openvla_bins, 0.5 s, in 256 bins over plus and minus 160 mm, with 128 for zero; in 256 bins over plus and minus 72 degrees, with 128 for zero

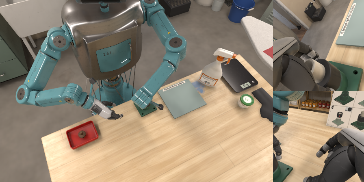R -90 91 912, 54 8 84, 56 70 -43, 32, tips 15 14 124, 15 79 126, 7 44 74. L 50 46 1011, -1 52 85, -14 84 -52, 57, tips 15 -9 124, 21 -82 125, 4 -81 125. Base. Camera 963, 1 -52 -85

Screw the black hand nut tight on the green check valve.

128 128 128 128 128 128 85 128 128 128 128 128 128 128 128 128 126 128 128 129 73 38 181 128 131 128 128 125 128 128 124 128 128 128 128
